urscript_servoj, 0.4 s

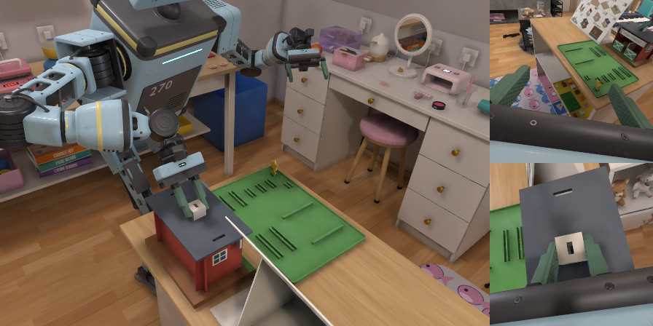R joints 125 68 -103 125 -132 72 81, 542 -349 930, 63 -16 -76, -26 -96 -1, 34. L joints 19 49 31 131 -82 62 -32, 443 320 1022, 65 -69 -31, -75 -66 -9, 110. Torso joints 388. Base. Camera 1041 -848 1551, -48 66 -57, 79 61 4
servoj([2.1764, 1.1955, -1.8012, 2.1751, -2.3077, 1.2535, 1.4108]) # right
rq_move(177) # right
servoj([0.3290, 0.8615, 0.5373, 2.2787, -1.4388, 1.0806, -0.5534]) # left
rq_move(0) # left
set_torso([0.388])
set_base([0.000, 0.000, 0.0000])

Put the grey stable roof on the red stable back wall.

servoj([2.1773, 1.1912, -1.8257, 2.1755, -2.3300, 1.2406, 1.4256]) # right
rq_move(255) # right
servoj([0.3316, 0.8639, 0.5400, 2.2799, -1.4368, 1.0813, -0.5504]) # left
set_torso([0.387])
set_base([0.000, 0.000, -0.0001])
